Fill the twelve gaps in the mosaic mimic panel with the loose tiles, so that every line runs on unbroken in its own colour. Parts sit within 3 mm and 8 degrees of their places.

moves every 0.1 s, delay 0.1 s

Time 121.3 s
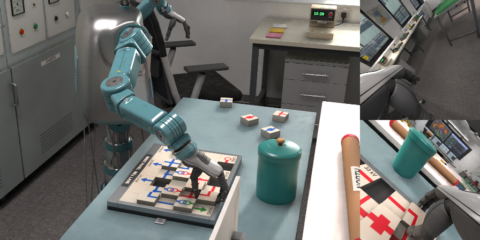C523 R521684559501600501595499470044t515516624i522575625m504576625e455632620 L498650872500600500412500452096t515512623i521394624m504394625e423648876

hold
hold
R500504499t502518497i499488498m500495499
R500501499t500499500i500499500m500499500
Ri500501500m500501500
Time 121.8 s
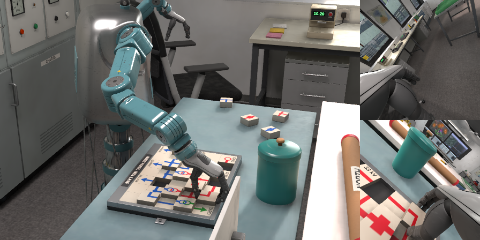C523 R521684559501600501595499470045t515515624i522575625m504576625e455632620 L498650872500600500412500452096t515512623i521394624m504394625e423648876

R500499500t500499500i500502500m500502500
R499490501t500499500i500503500m500503500
R500482502499499501500t500499500i500503500m500503500
R500486502t500497500i500504500m500503500
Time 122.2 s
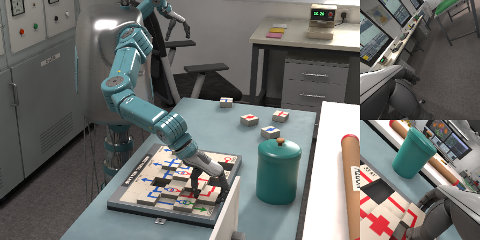C523 R521682559501600501595499470050t515513624i522577626m504578625e454631620 L498650872500600500412500452096t515512623i521394624m504394625e423648877

R501494501t500499500i500503500m500501500
hold
Rt501502500i499500500
hold
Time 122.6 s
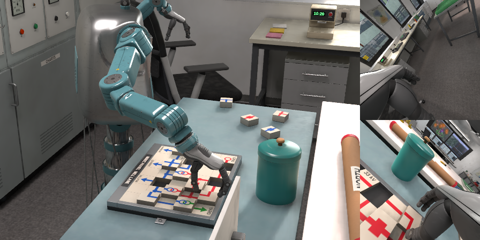C523 R521679559500600500596500471053t515512624i521581626m504580625e454630620 L498650872500600500412500452096t515512623i521394624m504394625e423648877

R500501500t501506500i499494500m500495500
R500503500t500511500i500489500m500489500
R500503500t500512500i500488500m500488500
R500503500t500511500i500494500m500493500
R500503500t500503500i500495500m500495500
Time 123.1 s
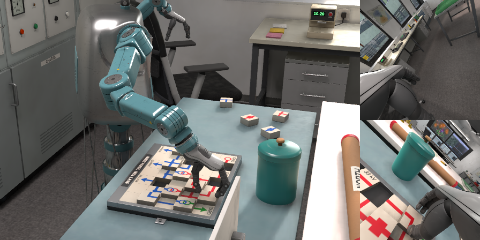C523 R521680560500600500596500471032t515522624i521570626m504569625e454630620 L498650872500600500412500452096t515512623i521394624m504394625e423648876

Rt500503500
R500504500m500499500
R500507500t501512497i500491498m500496499
R500510500t500501500i500498500m500499500
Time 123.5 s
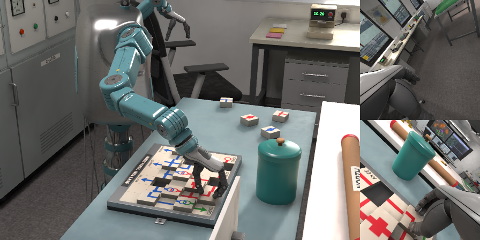C523 R522681560500600500596500471025t515526624i521566626m504566625e454631620 L498650872500600500412500452096t515512623i521394624m504394625e423648876

R499514500t501506499i500496499m500498500
R499516499t501509498i500496499m500498499
Rt501508498i500497499
Rt502507499i500499499
